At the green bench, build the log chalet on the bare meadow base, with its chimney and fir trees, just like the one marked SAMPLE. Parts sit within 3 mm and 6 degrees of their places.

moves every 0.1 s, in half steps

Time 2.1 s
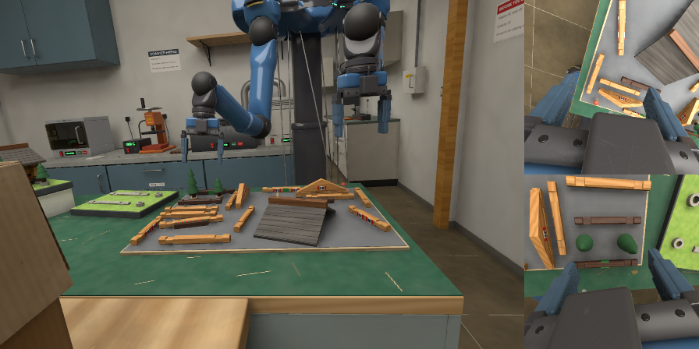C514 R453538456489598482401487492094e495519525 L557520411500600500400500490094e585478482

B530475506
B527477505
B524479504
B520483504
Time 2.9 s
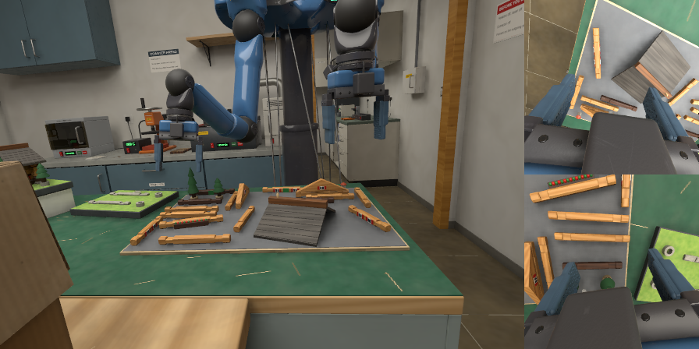C514 R442539433490598482401488489094e484519505 L547520390500600500401500488094e575478464

hold
hold
hold
hold
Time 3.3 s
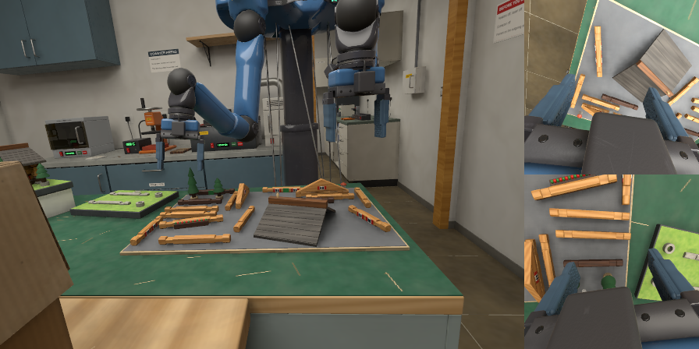C514 R443538434489598482401487489094e484519506 L548520392500600500401500488094e575478465

hold
hold
hold
R502498503500496500460 L515504502500498500500
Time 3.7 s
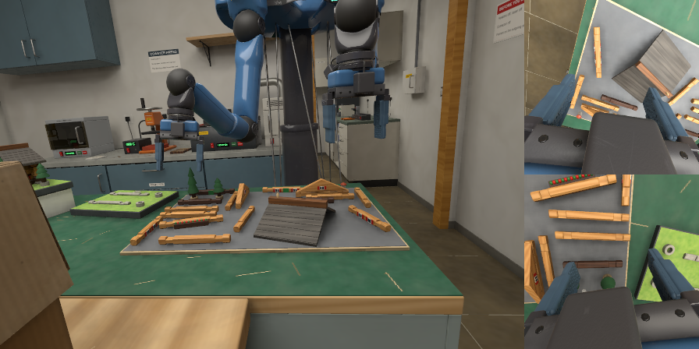C514 R443538434489598482401487489094e484519506 L547520391500600500401500488094e575478465

R502500503501490502460 L534512498500494500500
R502500503502482503460 L554522497498490501500
R502500503501476506500 L573528499498486501500
R504500507501470506460 L589534503500484500500
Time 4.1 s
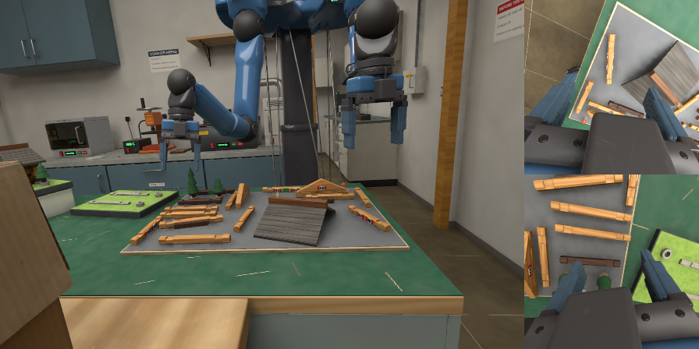C514 R443538435489598482404485477068e484519506 L559524391500600499402499481094e581483466

R506500510504466507464 L599536507498482501500
R506502510504466507500 L600538513497482499500
R505502508504466507500 L599538518499482498500
R503500508504466507500 L598536524500482500500
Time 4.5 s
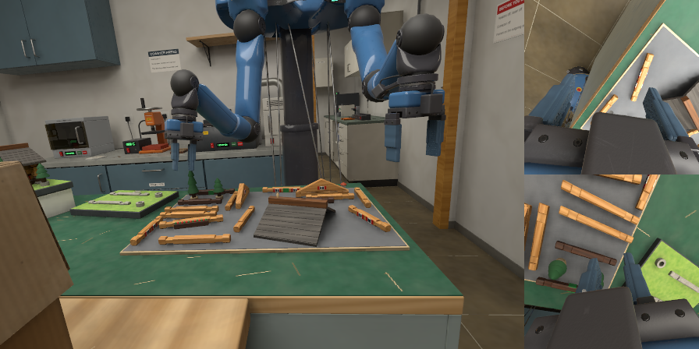C514 R444539437489598482414482452032e485519508 L581533393500600498405499467094e592492471

R503500508503466505500 L596534529498480501500
R503502508503466505500 L594534533497480499500
R505502508504464507500 L594534538499482498500
R505500508504464507500 L594532545499482498500
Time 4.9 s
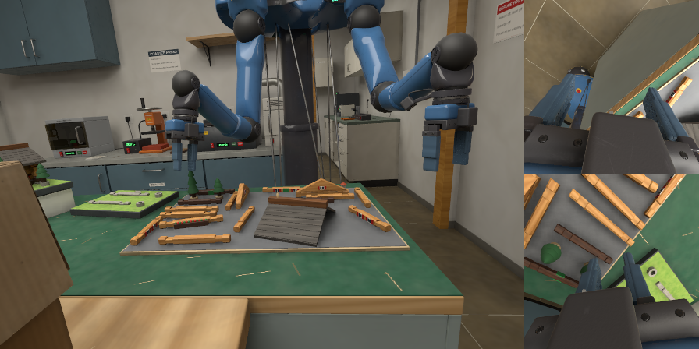C514 R445539438490598482431480430032e486520510 L602541400500600497411498454094e602501480

R504500510504466507500 L590530550499480498500
R503502508504466507500 L586528555500480500500
R504502507503466505500 L584528558498480501500
R505502508501466506500 L581528565497478499500
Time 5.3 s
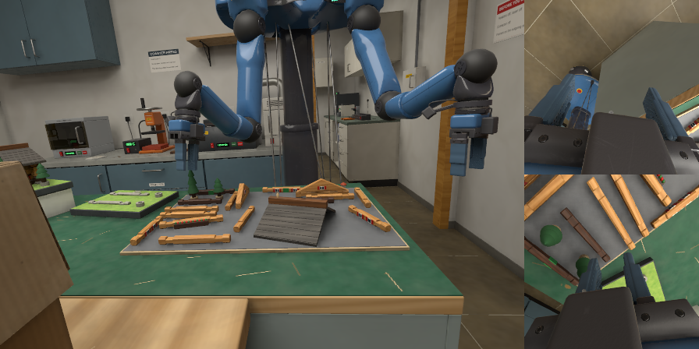C514 R446540440490598482451479415032e487520511 L620546410500600496418498442094e609508491

R504502510503466508500 L577524570499478498500
R504502510504466507500 L573522575499478498500
R504502507504466507500 L569522580499478498500
R504504507503470505500 L562520584499478498500
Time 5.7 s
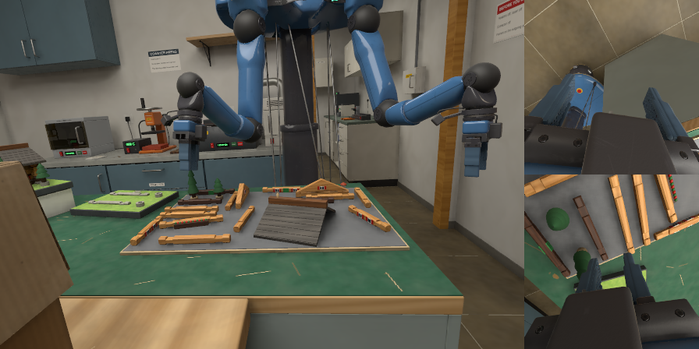C514 R447540442489598482479480404032e488520513 L639553429501600494431497428094e613515505

R501506506504476502500 L557518587499478498500
R500506504504486502500 L553514592499478498500
R501504502503492501500 L546512596499478498500
R501502502 L538510599499476498500
